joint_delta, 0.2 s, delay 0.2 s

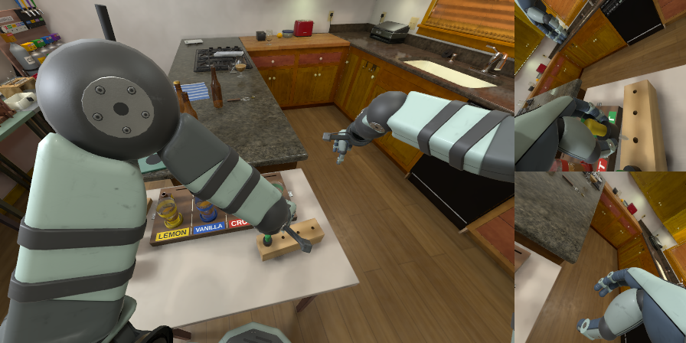R joints 129 16 50 77 52 -10 -26, 637 -132 251, 0 1 -100, 100 1 0, 46, tips 12 10 104, 20 68 106, 6 68 106, -9 34 55. L joints 146 -6 44 128 31 14 17, 420 0 144, 0 0 -100, -97 26 0, 22, tips 13 -23 104, 20 -57 105, 5 -57 105, -8 -34 50. Torso joints 746. Base. Camera 134 17 642, 68 16 -71, 22 -98 0

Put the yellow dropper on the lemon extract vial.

R499499499497499499499500t500500500i500501500m500500500r500500500 L615576474537568373616485t501486496i499508498m500507498r500499498 B500500500
